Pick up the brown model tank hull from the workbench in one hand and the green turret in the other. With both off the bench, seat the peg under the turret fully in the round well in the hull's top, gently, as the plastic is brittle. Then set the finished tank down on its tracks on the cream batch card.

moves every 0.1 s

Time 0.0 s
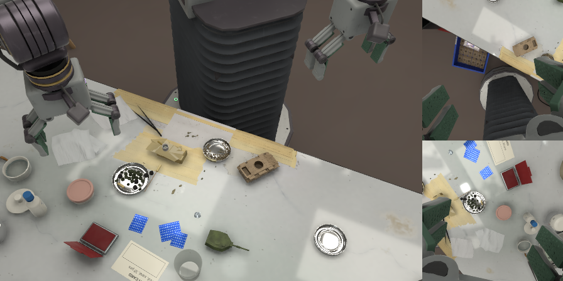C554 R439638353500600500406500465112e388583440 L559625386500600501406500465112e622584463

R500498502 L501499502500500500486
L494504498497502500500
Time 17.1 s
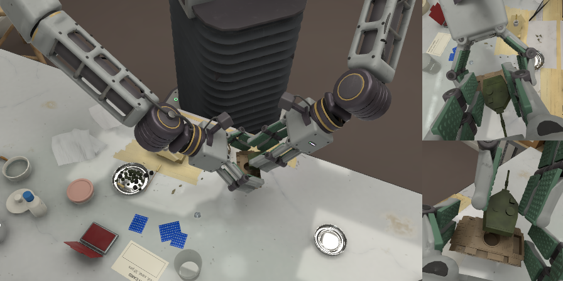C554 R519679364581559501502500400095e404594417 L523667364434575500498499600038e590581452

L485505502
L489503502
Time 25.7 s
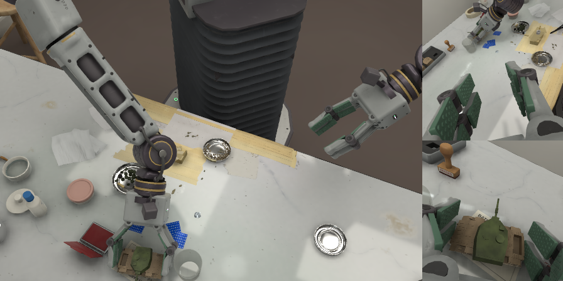C554 R461696315487559420401500516095e417590410 L555654364424559472465498594049e620573468

R500498502
hold
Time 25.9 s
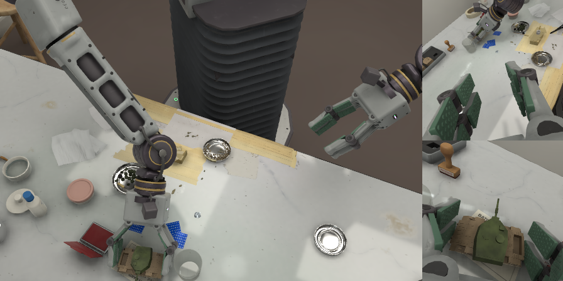C554 R461696315488559420401500515095e417590410 L555654364424559472465498594049e620573468

hold
R501498501
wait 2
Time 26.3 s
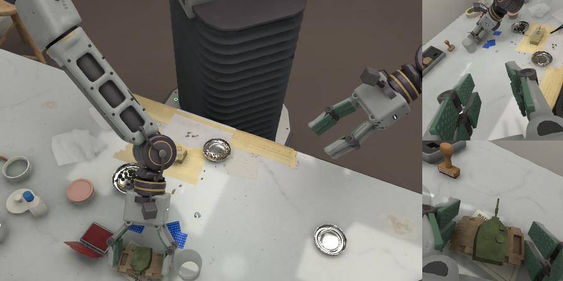C554 R461696315487559420401500516095e417590411 L555654364424559473465498594049e620573468

R501498501500500500510
R501498501500500500509
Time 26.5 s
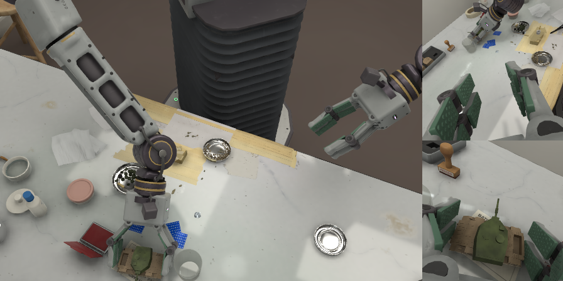C554 R461696315487559420401500516096e417590410 L555654364424559473465498594049e620573468

hold
hold
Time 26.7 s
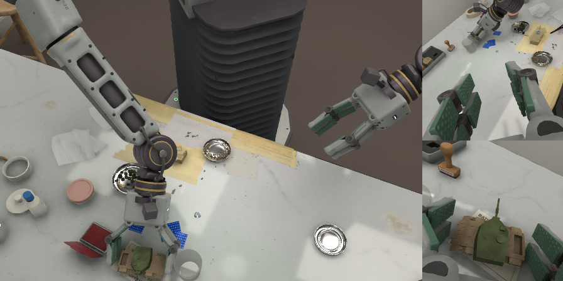C554 R461696315487559421401500516104e417590410 L555654364424559473465498594049e620573468

R500492505
R501481512
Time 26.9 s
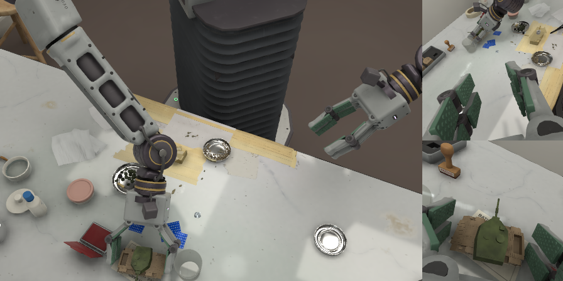C554 R461695316487559421401500516104e417590411 L555654364424559473465498594049e620573468

R503469519
R503460524e487479518
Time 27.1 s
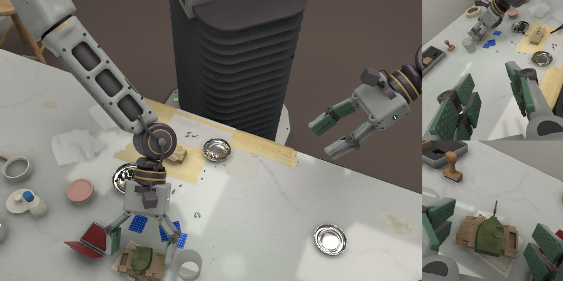C554 R462689319488559420401500515104e413586414 L555654364424559473465498594049e620573468

R503456525e487476521
R503454525e487477522
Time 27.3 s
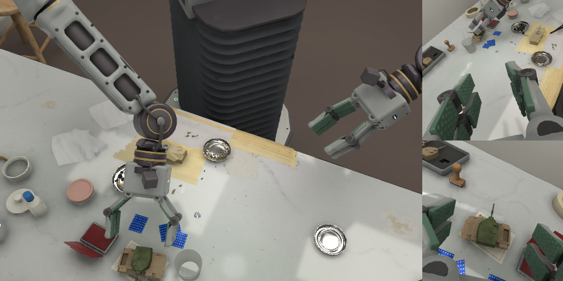C554 R463680325488559420401500515104e409581420 L555654364424559473465498594049e620573468

R503458523e489479521
R502466519e493484517
